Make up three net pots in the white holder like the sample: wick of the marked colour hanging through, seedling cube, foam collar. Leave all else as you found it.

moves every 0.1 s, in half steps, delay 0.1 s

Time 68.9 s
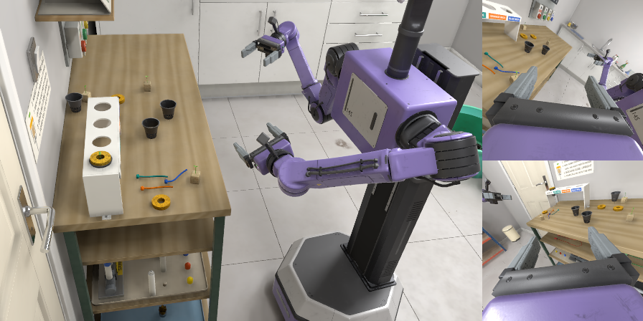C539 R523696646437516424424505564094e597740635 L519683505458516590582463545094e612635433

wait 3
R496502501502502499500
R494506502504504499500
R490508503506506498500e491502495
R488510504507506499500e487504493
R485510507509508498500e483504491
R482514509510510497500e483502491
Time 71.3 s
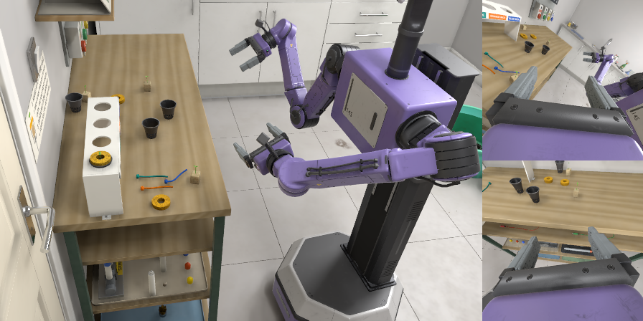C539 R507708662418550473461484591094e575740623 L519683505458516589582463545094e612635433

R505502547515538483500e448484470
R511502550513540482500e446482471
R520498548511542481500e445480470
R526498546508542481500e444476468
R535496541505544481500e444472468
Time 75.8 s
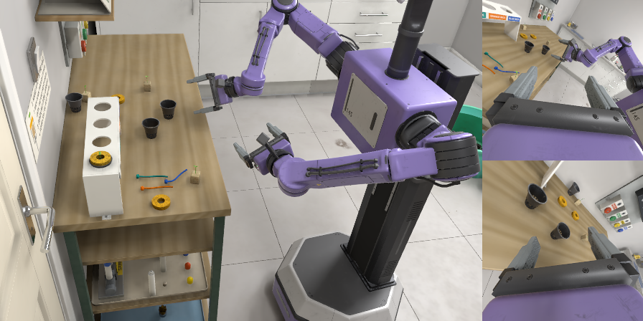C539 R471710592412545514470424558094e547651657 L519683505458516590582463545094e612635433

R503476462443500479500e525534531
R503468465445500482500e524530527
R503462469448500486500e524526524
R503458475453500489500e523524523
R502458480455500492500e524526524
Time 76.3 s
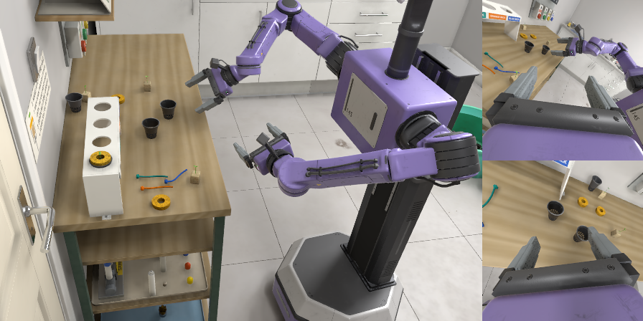C539 R472705584420560492461459583094e552659663 L519683505458516590582463544094e612635433

R502458483461500493500e521522519
R500460487464500493500
R500462490468500495500
R501466492472500497500
R502470496478500497500
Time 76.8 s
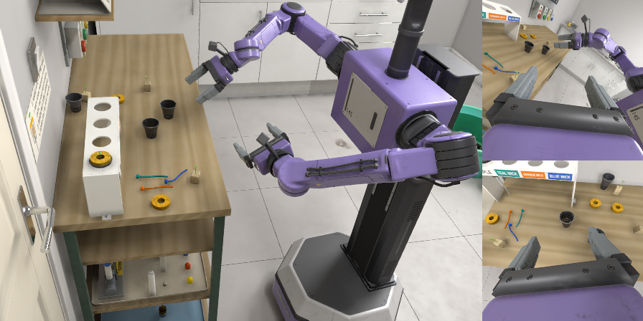C539 R472696580424560475460488591094e556663667 L519683505458516590582463545094e612635433

R502476496483500498500
R500482497489500499500
hold
R500494500497500500500
hold
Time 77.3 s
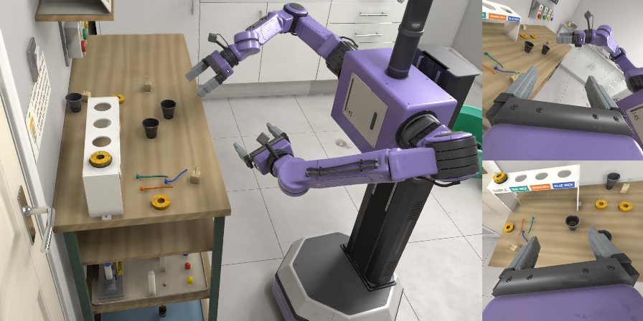C539 R473691580425558468460499592094e558664669 L519683505458516590582463545094e612635433

hold
hold
B501500499
B509500496
B523500490
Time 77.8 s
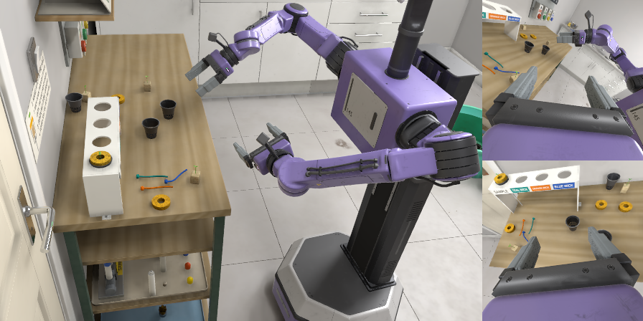C539 R473691580425557467460500592094e558664669 L519683505458516590582463544094e612635433

B538499483
B549499477
R490508500 B557499474
B561499473
L501498502 B560498472
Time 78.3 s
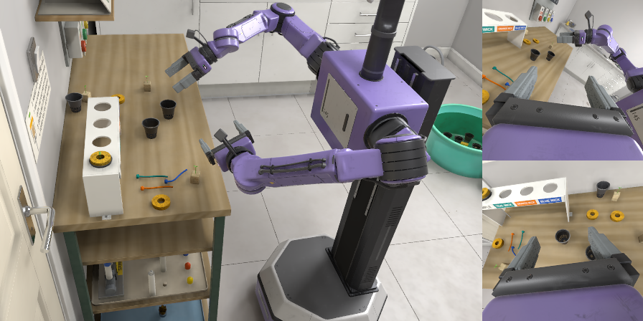C539 R452691585423558473467500594094e546664668 L493683507465516592585463538094e585635428

B554499475
B545499481
R504496499 L504498499 B532499487
B517500492
hold
